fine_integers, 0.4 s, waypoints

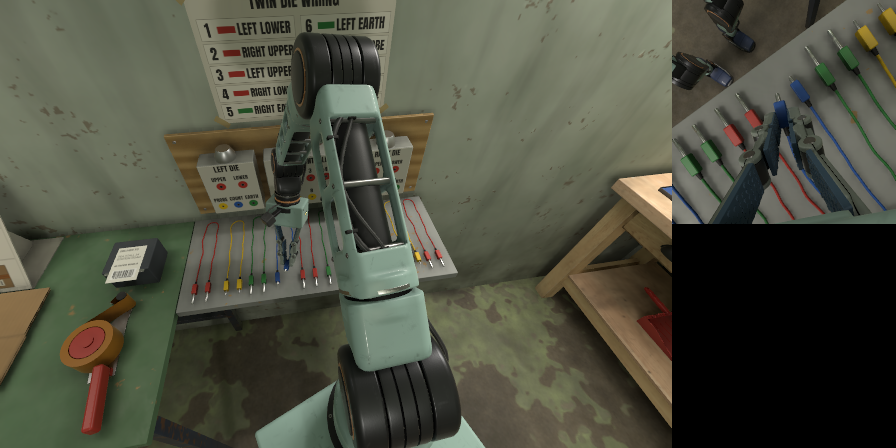R 480 -32 66, -20 21 -96, 66 75 2, 12. Camera -12 96 749, 58 -34 -74, -50 -87 0
48002,-3209,6574,-10081,-26831,-1829,1175

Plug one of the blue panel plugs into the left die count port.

51858,-2590,10631,-18098,-22567,-2983,0
